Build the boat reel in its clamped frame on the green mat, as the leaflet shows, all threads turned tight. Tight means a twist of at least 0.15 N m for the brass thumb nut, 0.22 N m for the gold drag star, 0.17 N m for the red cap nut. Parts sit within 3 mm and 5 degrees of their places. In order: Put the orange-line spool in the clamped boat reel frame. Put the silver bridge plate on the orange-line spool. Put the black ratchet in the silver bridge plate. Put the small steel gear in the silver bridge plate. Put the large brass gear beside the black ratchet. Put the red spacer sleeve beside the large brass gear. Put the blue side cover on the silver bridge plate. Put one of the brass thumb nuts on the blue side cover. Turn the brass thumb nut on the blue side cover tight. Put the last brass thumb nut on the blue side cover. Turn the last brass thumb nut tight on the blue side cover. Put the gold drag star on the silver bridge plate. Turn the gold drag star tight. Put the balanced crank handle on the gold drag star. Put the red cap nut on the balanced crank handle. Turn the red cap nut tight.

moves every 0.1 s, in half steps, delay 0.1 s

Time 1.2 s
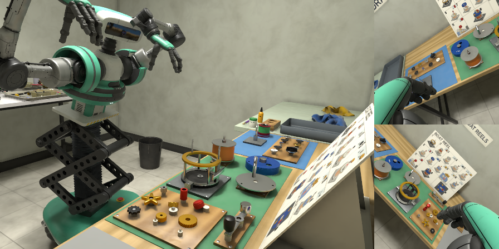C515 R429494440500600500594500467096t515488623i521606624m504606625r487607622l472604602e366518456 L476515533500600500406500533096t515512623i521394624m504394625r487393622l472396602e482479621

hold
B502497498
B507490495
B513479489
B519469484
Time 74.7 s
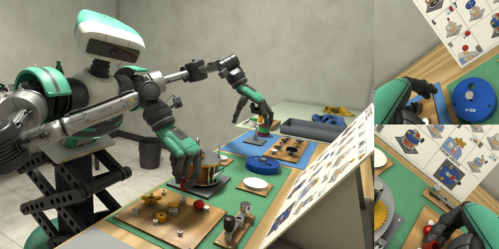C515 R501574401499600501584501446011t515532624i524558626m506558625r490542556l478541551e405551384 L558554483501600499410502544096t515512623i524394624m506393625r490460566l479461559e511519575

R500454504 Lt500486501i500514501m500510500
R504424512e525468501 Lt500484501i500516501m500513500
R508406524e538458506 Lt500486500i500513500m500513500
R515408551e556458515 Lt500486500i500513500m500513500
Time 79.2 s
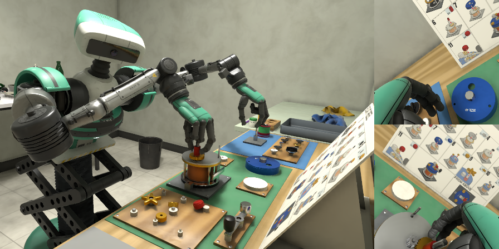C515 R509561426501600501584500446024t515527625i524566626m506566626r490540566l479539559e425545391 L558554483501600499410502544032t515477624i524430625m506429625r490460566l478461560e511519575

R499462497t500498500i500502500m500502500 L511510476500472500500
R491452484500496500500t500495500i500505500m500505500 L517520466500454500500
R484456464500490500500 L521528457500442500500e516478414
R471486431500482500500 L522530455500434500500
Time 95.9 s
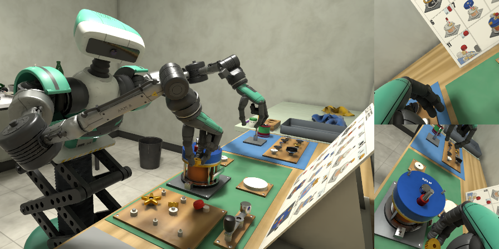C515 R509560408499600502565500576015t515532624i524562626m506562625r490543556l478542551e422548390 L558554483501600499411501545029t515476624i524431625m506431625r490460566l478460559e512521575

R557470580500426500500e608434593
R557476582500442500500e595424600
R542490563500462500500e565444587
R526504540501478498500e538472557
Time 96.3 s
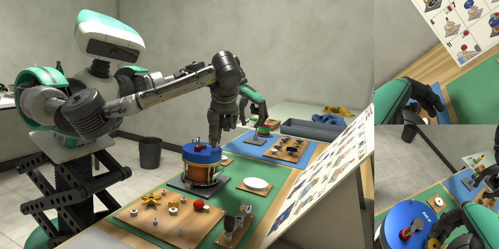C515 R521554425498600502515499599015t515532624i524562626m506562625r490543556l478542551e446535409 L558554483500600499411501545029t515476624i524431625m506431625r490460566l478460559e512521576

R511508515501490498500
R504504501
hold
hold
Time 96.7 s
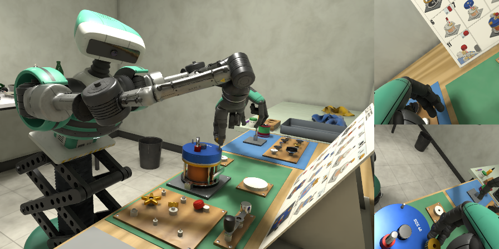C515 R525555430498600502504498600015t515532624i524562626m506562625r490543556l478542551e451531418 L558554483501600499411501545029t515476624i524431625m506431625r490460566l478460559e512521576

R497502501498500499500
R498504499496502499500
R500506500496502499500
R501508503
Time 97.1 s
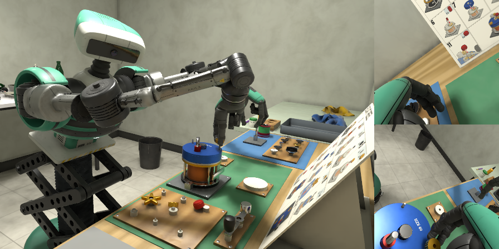C515 R525555430499600500505500600015t515532624i524562626m506562625r490543556l478542551e451532416 L558554483501600499411501545029t515476624i524431625m506431625r490460566l478460559e512521576

R501508503
R500508500
hold
hold
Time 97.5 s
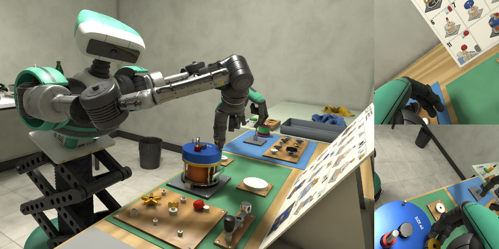C515 R525557430499600500505500600015t515532624i524562626m506562625r490543556l478542551e450533416 L558554483500600499411501545029t515476624i524431625m506431625r490460566l478460559e512521576

hold
R500502500501510498500t503519494i499489496m499491496
R498506499501528498500m499490496
R498506499501558498500
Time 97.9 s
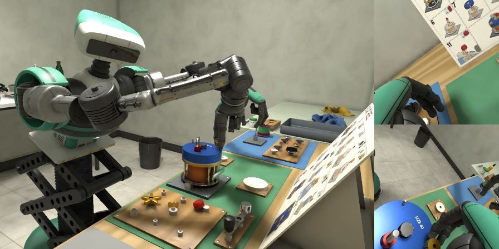C515 R525558430500600500508500600015t515532624i524562626m506562625r490543556l478542551e449534414 L558554483500600499411501545029t515476624i524431625m506431625r490460566l478460559e512521576

R498504499501586498500t503520493m500491496
R496500500501602498500e426526425
R497500501500610500500
R497500503500612500500
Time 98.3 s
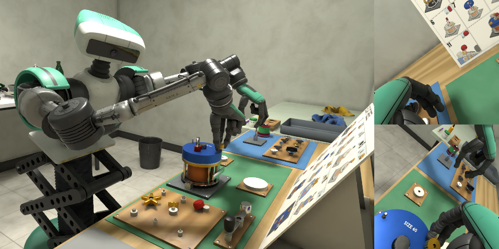C515 R525559430500600499561501579014t515532624i525561625m506561625r490543556l478542551e437541399 L558554483500600499411501545029t515476624i524431625m506431625r490460566l478460559e512521576

R497500503501612498500
R499500504501610498500
R498498506500610500500e512466509
R500498506500612500500
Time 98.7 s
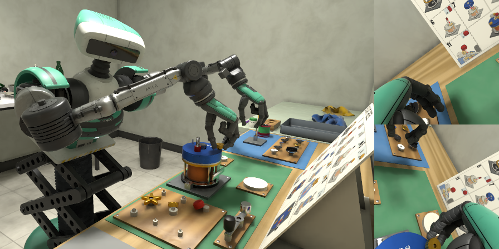C515 R525559430500600501600500508014t513532624i525561625m506561625r490543556l478542551e429539393 L558554483500600499411501545029t515476624i524431625m506431625r490460566l478460559e512521576

R500500506498612499500t506519494
R500498504498612499500e560470555
R502500505499612502500e567462571
R503500508499612504500e561446581
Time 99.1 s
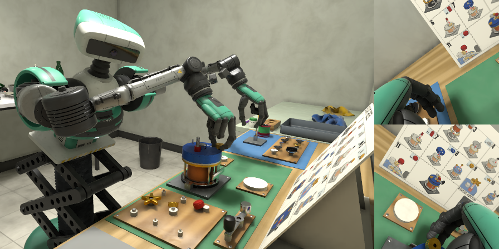C515 R525559430501600501573500431014t514533624i525561625m506562625r490543556l478542551e438533401 L558554483501600499411501545029t515476624i524431625m506431625r490460566l478460559e512521576

R502502507497612503500e556430594
R502502505497612503500e551434607
R503504503499610504500t505516495i497490497m500492497e546440622
R503502503499580502500t502507498i499496499m500496499e531460599
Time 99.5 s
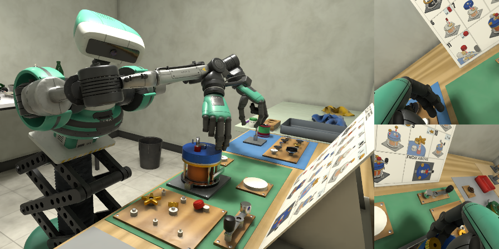C515 R525559431500600501497501400014t514533624i525562625m506562625r490543556l478542551e450520419 L558554483501600499411501545029t515476624i524431625m506431625r490460566l478460559e512521576

R503500503498544499500t499500500i500499500m500501500e516484560
R501500503500518500500t499498500i500501500m500501500
Rt500498500i500501500m500501500
Rt501498500i500502500m500502500
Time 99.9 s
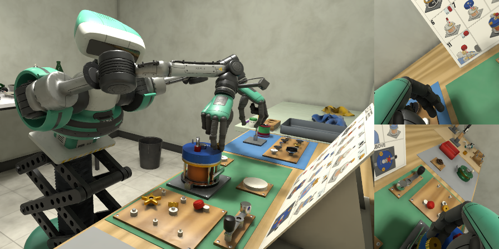C515 R525559431500600500458500409017t513532624i526563626m506564625r490543556l478542551e454514434 L558554483501600499411501545029t515476624i524431625m506431625r490460566l478460559e512521576

Rt501497500i500502500
R499498502500498500500t500499500i500501499
R499496497500466500500t500498500i500502499m500502499
R500492496501426498500i500502499
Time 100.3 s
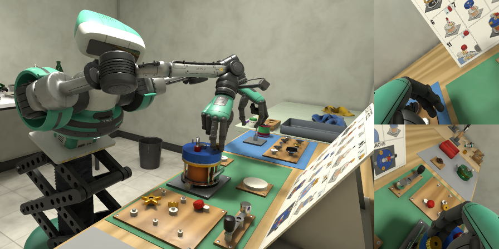C515 R525559431500600500459500409022t514529624i526566626m506566626r490543556l478542551e454515434 L558554483500600499411501545029t515476624i524431625m506431625r490460566l478460559e512521576

R498490495501404498500
R496496499501400498500t500498500i499500500m500499500r500498504l500499503
R497498501500398500500t501499500r500499504
R499500502500396500500r500499503
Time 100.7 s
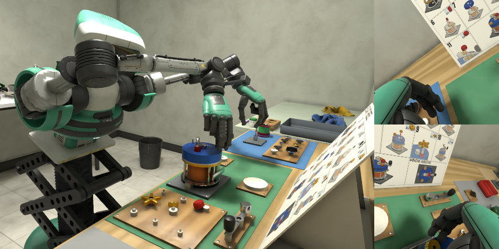C515 R525558430501600500522500402025t514528624i525568625m506568625r490543556l478542551e443509417 L558554483501600499411501545029t515476624i524431625m506431625r490460566l478460559e512521576

R499500502500396500500i499500500r500499506l501498504
R497500501500398500500l501499503e441522435
R497500501499398502500r500500503l500500503
R497500501501398503500r500500502l500500502
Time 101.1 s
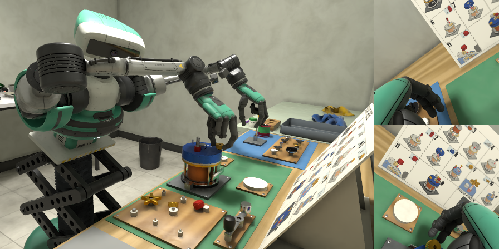C515 R525558431500600500584500446025t515527624i524567625m506566625r490541563l478540556e430512401 L558554483500600499411501545029t515476624i524431625m506431625r490460566l478460559e512521576

R499500497502428501500
R501500496503470499500
Rr500499501l501500501
Rr500499501
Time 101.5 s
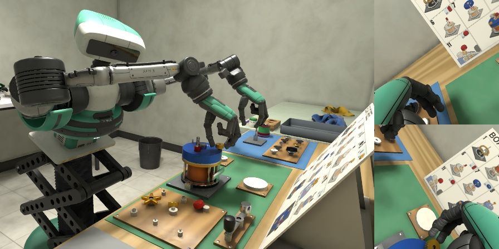C515 R525558431500600500600500496025t515527624i524567625m506566625r490541565l478540558e425518394 L558554483500600499411501545029t515476624i524431625m506431625r490460566l478460559e512521576

Rl500500501
hold
Rl500499501
R500502500
hold
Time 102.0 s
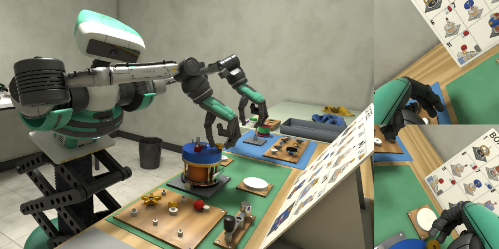C515 R525558431500600501600500495025t515527624i524567625m506566625r490540566l478539559e425519394 L558554483500600499411501545029t515476624i524431625m506431625r490460566l478460559e512521576

hold
hold
R498500499500458500500i500501500m500501500e495516492
R498500499499416502500t501506499i499498500m500498500l500500499
R499500497500400500500t501500500i500501500m500501500l501500500
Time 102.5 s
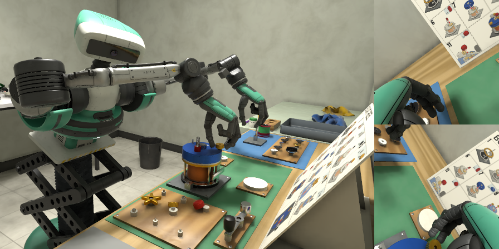C515 R525559431500600500600500508025t515527624i524567625m506566625r490540566l479539560e424520393 L558554483501600499411501545029t515476624i524431625m506431625r490460566l478460559e512521576

R500502500502396501500t501508498i499497499m500497499r500500499l500501499
R500500500502394501500t501514496i499494498m500494498r500500497l501501498e556532532
R502500501500392500500t501518494i499491498m500492497l501500497
R502498501501400498500t501524491i499489497m500489496r500500497l501500497
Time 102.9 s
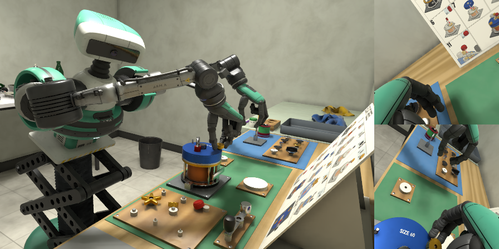C515 R525559430499600500567501575018t516532623i523565624m506564624r490540565l479539558e432529396 L558554483501600499411501545029t515476624i524431625m506431625r490460566l478460559e512521576

R501498503500412500500t501530486i499487496m500486494r500500497
R501500503499424502500r500500497l500500498
R501498503499454502500t501531486i498487496m499485494r500500497l500500498
R500498504498492499500r500500497l500500498
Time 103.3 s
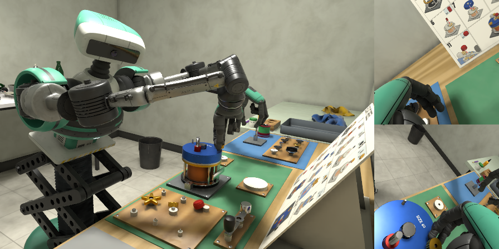C515 R525559430500600501506499600014t518534623i524562624m507563624r490540561l479539555e448530412 L558554483501600499411501545029t515476624i524431625m506431625r490460566l478460559e512521576

R500498504498532499500l500501498e468502454
R501500503498564499500r500501498l500501498
R501498503498582499500
R501498503498598499500e421494425
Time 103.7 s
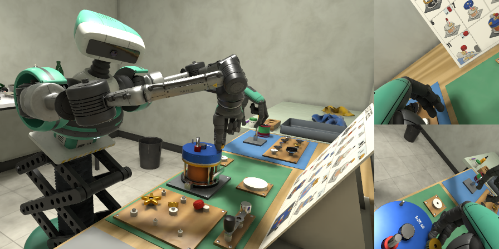C515 R525559430500600500523500597014t518533623i523562624m506562624r491540558l479540553e443530406 L558554483501600499411501545029t515476624i524431625m506431625r490460566l478460559e512521576

R501498503500608500500t500532485r499501499l500501499
R501498503501608498500e434464460
R501498503501604498500
R502498501499602497500r500501499
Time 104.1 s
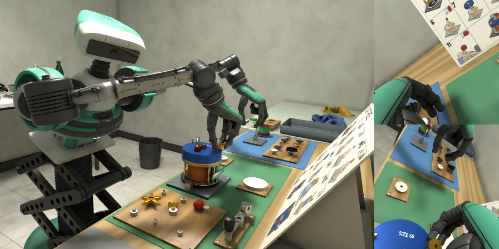C515 R525559430499600500584501554014t517533623i523561624m506562624r490541557l478541552e428526394 L558554483500600499411501545029t515476624i524431625m506431625r490460566l478460559e512521576

R504498500499602497500e491444512
R504498500498604499500
R503498499498610499500
R503498497498616499500m500485493r500501499e549450562
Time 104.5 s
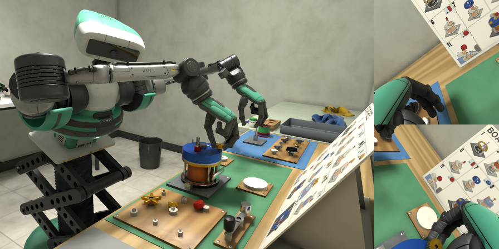C515 R525559431500600502598501481014t515533623i523561624m506563624r490542556l478541551e425515396 L558554483500600499411501545029t515476624i524431625m506431625r490460566l478460559e512521576

R503498497497618501500 L500500500
R501498496497618501500
R502498494497618501500e573496590
R500498494497618501500
